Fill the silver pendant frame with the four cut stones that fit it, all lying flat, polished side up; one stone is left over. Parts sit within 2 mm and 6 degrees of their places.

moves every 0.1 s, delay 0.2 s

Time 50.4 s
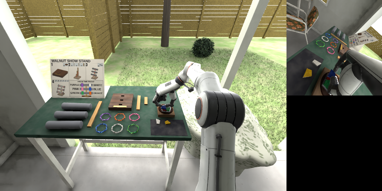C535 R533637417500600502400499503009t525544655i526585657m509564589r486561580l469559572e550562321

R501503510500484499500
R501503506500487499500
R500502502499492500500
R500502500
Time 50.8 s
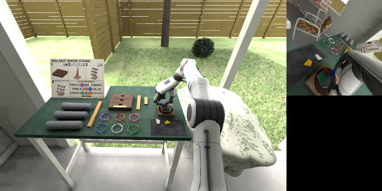C535 R533638423500600502403500477009t525544655i526585657m509564589r486561580l469559572e550578333

hold
R500499499500500499500
hold
hold
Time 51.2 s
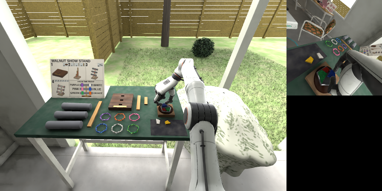C535 R533638423499600501404500472009t525544655i526585657m509564589r486561580l469559572e550582335

hold
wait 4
R500499498
hold
R500499498
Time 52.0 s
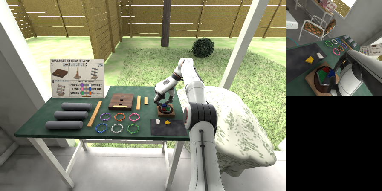C535 R533638423500600501404500472009t525544655i526585657m509564589r486561580l469559572e550581335

hold
hold
hold
R501501499
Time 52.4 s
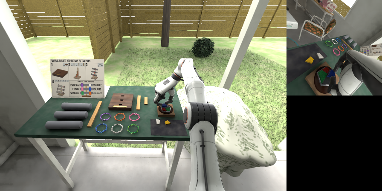C535 R533639423500600501404500472009t525544655i526585657m509564589r486561580l469559572e550581335

R501503499
R501504498500499501500
R502503497
R503502497
R501501498
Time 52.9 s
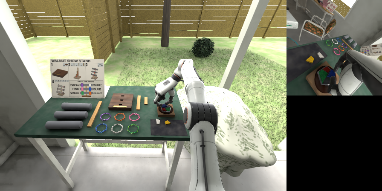C535 R534640423499600501404500471009t525544655i526585657m509564589r486561580l469559572e550581335

R500501499
R499503499
R499503499
R497501499
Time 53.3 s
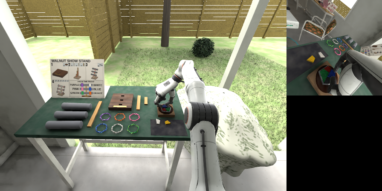C535 R534641423499600501404500471009t525544655i526585657m509564589r486561580l469559572e550581334

R496499498
hold
hold
hold
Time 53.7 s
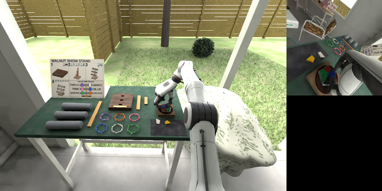C535 R533642422499600501404500471009t524544655i526584657m509564589r486561580l469559572e550580334

Rt500504498i500496498
Rt500499500i500501500
hold
Rt500498500i500502500
Rt500497500i500503500
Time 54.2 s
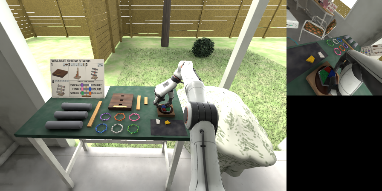C535 R533642422499600501404499471009t524543655i525584657m509564589r486561580l469559572e550580334

Rt500499500
Rt500501500
Ri499502500m500499505r500498503l501498503
Rt500502500m500498510r500496505l500499505
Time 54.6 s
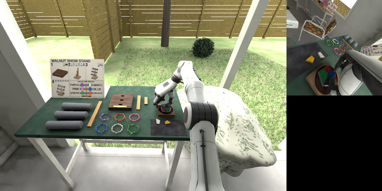C535 R533642422499600501404500471013t524542655i526588657m509564589r486561580l469559572e550580334

Rm500497511r500497509l501496506
Rm499499510r500499506l501498507
Rm499500506r500500504l501499506
Ri500501500r500500503
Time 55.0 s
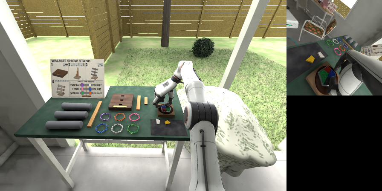C535 R533642422499600501404500471010t524543655i525589657m509561600r486557588l470555579e550580334

R500497499t500498500i500502500r500500503l500500502
R500494499r500500503
R500492498503502500500
R500492495507504501500m500500501r500500502l501500501
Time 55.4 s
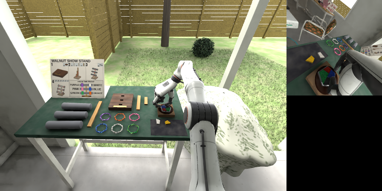C535 R533641422499600501404500472013t524542655i525591657m509561604r486557592l469555583e550580334

R500492491511505502500m500500502
R499495487513505502500
R497498484514505503500
R496500482515505503500
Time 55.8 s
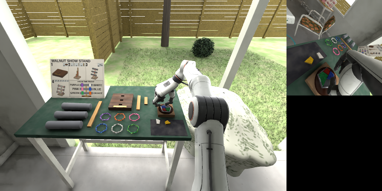C535 R532639420498599515402501478014t524541655i525592657m509561605r486557593l470555584e549563322

R497500479516505504500
R497499477516505505500
R497500477517506505500
R496500478512506504500
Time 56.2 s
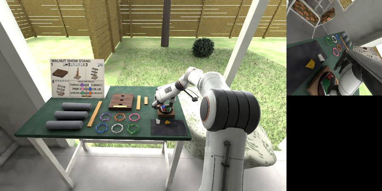C535 R530639414495593537401500486014t524541655i525592657m509561605r486557593l470555584e548546303

R496500479504505503500
R496499482495505502500
R495499484487506501500
R495500485483506500500
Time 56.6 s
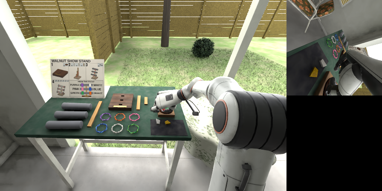C535 R529639406495589545400497495014t524541655i525592657m509561605r486557593l470555584e546540291

R495503486482505500500
R495505486482505500500
R495507487482506499500
R497506490484506498500
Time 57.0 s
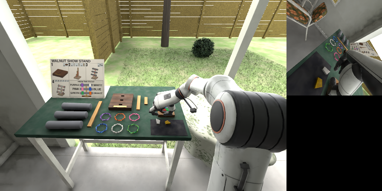C535 R526641398497598521400496505014t524541655i525592657m509561605r486557593l470556584e545541294

R498504494487504499500
R499501497491502499500
R500500498
hold
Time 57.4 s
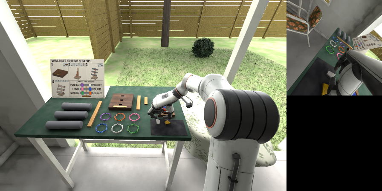C535 R525643395500600501401500511014t524541655i525592657m509561605r486557593l470555584e545544299

R500499499
hold
hold
R498503499
R496507499
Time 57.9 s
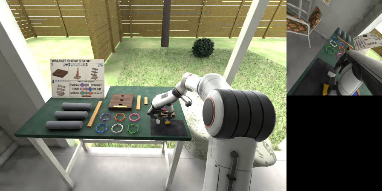C535 R525643394500600501401500512014t524541655i525592657m509561605r486557593l470555584e545544299

R495511500501501501500
R495511500
R497509499
R499507498
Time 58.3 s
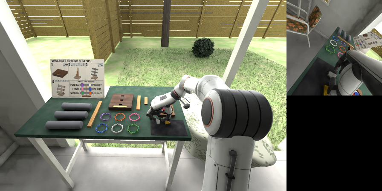C535 R523648395500600501401499512014t524541655i525592657m509561605r486557593l470556584e545545301

R500503499
hold
hold
hold
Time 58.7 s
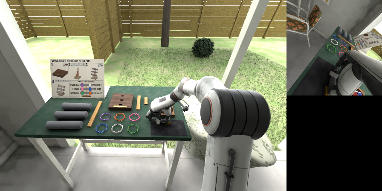C535 R523649395499600502401499512014t524541655i525592657m509561605r486557593l470555584e545545301

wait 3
Rt500505500i500494500
R501500498
Ri501494500
Rt500503500i501494500
Ri501494500
R500499499t500502500i501494500
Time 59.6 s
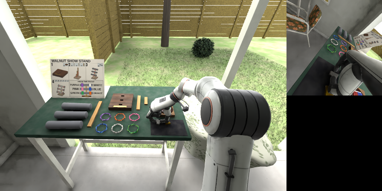C535 R523650395499600502401499512006t525546655i525586657m509561605r486557593l470555584e545545301

Rt500500499i500497498
Rt501504497i501495496m500501497r500500498l500500498
Rt501508496i501492495m500499495r500500496l501500496
Rt501509496m500500495
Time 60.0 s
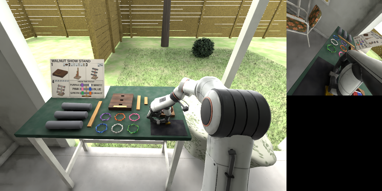C535 R523650395499600501401499512005t524546655i526583658m509561605r486557593l470555584e545545301

Rt501511496i502491496m500500495r500500496l501501496
Ri502491496m500500495r499500496l501501496
Rm500500496r499500496
Ri501490495m500500496r500501496l500501497
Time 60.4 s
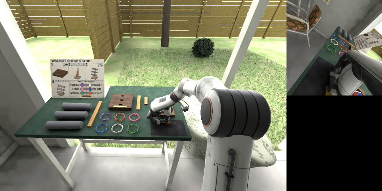C535 R523650395499600502401499512005t525546655i526583657m509562599r486557588l470556579e545545301

Rm500500496r500501496l500501497
Rm500500496r500501496l500501497
Rm500501496r499501497l500501497
R500496499
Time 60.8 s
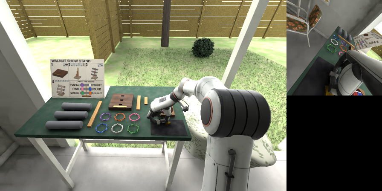C535 R523650395499600501401499512005t525546655i526583657m509562593r486558583l470558575e545545301

R500490499m500502498r500502498l500501498
R501481499500503500500
R501475500500509500500
R502474502500514500500r499502499
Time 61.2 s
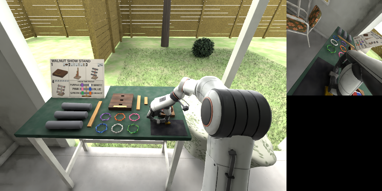C535 R523647394499600501401499513006t525546655i526583657m509563590r486559580l469559572e545544299

R503479503500517500500
R504487505500519500500
R505494507500519500500
R505498507500518500500
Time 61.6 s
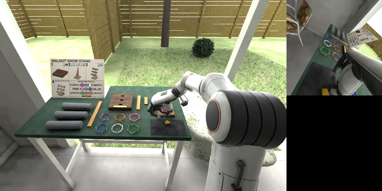C535 R524638396500600501406499534006t525546655i526583657m509564589r485561579l469559572e544540291

R505499507501518500500
R505499507501518500500
R506499507501519499500
R506499507501519499500
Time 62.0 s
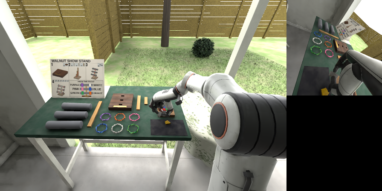C535 R526637399499600500419499559006t525546655i526583657m509564589r485561579l469559572e543538287

R505499507501518500500
R505500507501518500500
R505500507501518499500
R505499507501518499500
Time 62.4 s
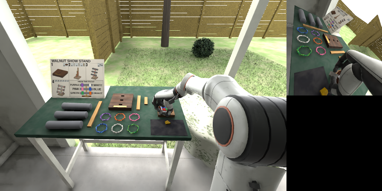C535 R528637403499600500439499580006t525546655i526583657m509564589r485561579l469559572e542537283

R505498507501518499500
R505499507501518499500
R505500507501518499500
R505500507501519499500
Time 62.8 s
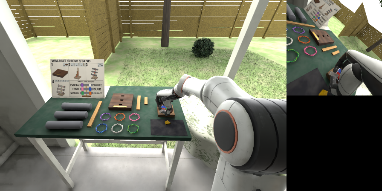C535 R530637406499600500464499593006t525546655i526583657m509564589r485561579l469559572e541536281

R505499507500518499500
R505499508500518499500
R505499508500519498500
R505499508501518498500
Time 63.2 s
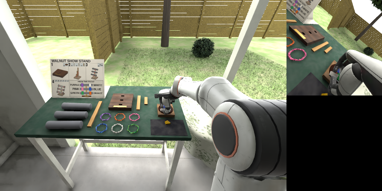C535 R533637410498600500491500600006t525546655i526583657m509564589r485561579l469559572e540536281

R505499508501518499500
R505500507500519499500
R506500507500518498500
R506499508500518498500
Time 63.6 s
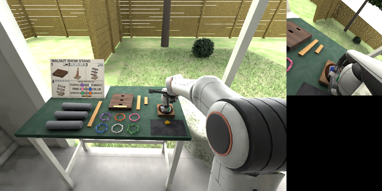C535 R535637414498600501520500598006t525546655i526583657m509564589r485561579l469559572e538537283

R506500508500518499500
R505499508500519499500
R505500507499519499500
R505500507499518498500
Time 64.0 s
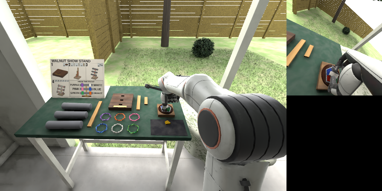C535 R537637417498600501546500589006t525546655i526583657m509564589r485561579l469559572e536539289

R505501507500518498500
R505501507500518499500
R505502507499519499500
R504503506499517499500
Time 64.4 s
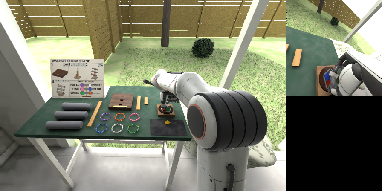C535 R539637421499600501569500573006t525546655i526583657m509564589r485561579l469559572e534542296

R503503503500514499500
R503501501500509499500
R501501500
hold
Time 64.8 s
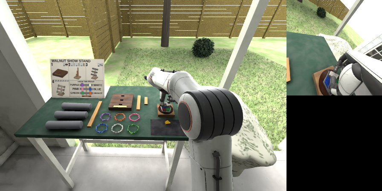C535 R541638423499600501584500554006t525546655i526583657m509564589r485561579l469559572e532546302

hold
hold
hold
hold
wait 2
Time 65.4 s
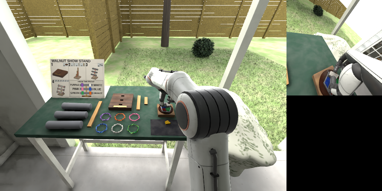C535 R541639423500600501584500554006t525546655i526583657m509564589r485561579l469559572e532546303

hold
R501500499
R501503499
R501504499
R500503497
R499501497499499502500
R501501498496500507500
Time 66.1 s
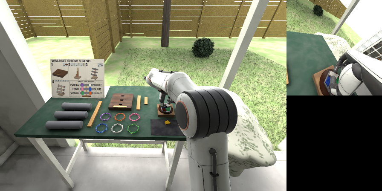C535 R541640423500600501584500554006t525546655i526583657m509564589r485561579l469559572e532546303

R503501500494500510500
R502502500496500507500
R501502499
R501501499
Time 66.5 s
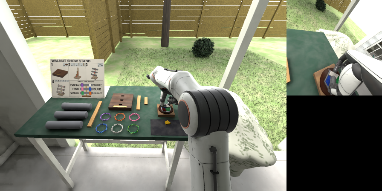C535 R541641423490599494584511554006t525546655i526583657m509564589r485561579l469559572e533547305

hold
hold
R501499499
hold
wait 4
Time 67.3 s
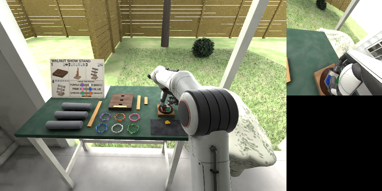C535 R541641423490599494584512554006t525546655i526583657m509564589r485561579l469559572e534547305

Rt500505498i500495498
Rt500499500i500499500
Ri500501500
Rt500498500i500502500
Rt500497500i500503500
Ri500503500
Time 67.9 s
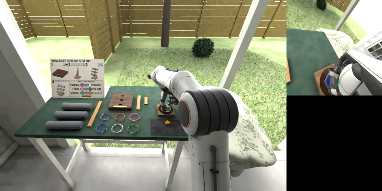C535 R541641423490599494584511554007t525545655i526583657m509564589r485561579l469559572e534547305

hold
hold
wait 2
R500492499t500494500i499506500m500499504r500499502l500499502
R500484499t499488500i498511499m500499508r501495505l501497507
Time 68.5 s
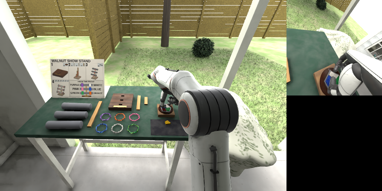C535 R541641423490599494584512554011t524543655i526586657m509564589r485561579l469559572e534547305

R501474495504500500500t499488501i498514499m500499508r500499507l501498505
R502468491508500499500t499494500m500500509r500499505l501497505
R502466484512500498500m500499508r500499503l501499506
R503470479514501497500i500501500r500501505
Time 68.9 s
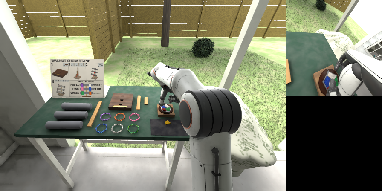C535 R541634422490599498584509554028t524531655i524599656m509562597r486558585l469556577e534543298

R504481476515501497500m500500503r500501505
R504491476515501497500r500501504l500500502
R504498475515501498500m500500501l500500502
R505500474516501498500r500499502
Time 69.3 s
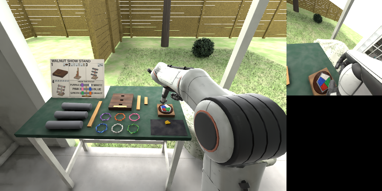C535 R542623414494598520584494554029t523531655i523601656m509562605r486559591l470555583e536536279

R504501475515501497500
R503501478514501497500r500499501
R502501484513501498500r500499501
R502501490510501499500
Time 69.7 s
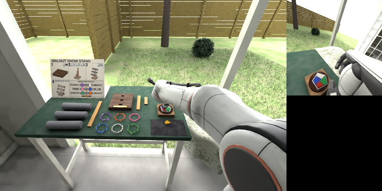C535 R544622405499591542584478550028t523531655i524601656m509562605r486558593l469555585e538533263

R501501495
R501501498501500500500
hold
hold
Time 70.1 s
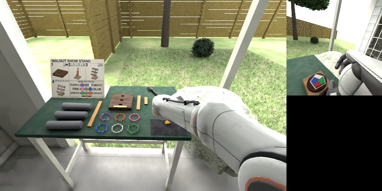C535 R545623402500585553584471546028t523531655i524601656m509562605r486557594l469555585e539533260

hold
hold
R501499500
hold
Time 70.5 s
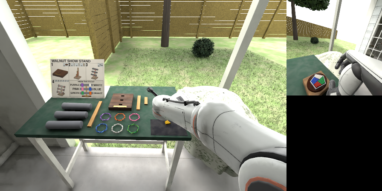C535 R545623402500585553584471546028t523531655i524601656m509562605r486557594l469555585e539533260

hold
hold
hold
hold
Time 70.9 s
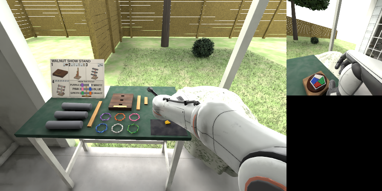C535 R545623402500585553584471546028t523531655i524601656m509562605r486557594l469555585e539533260

done
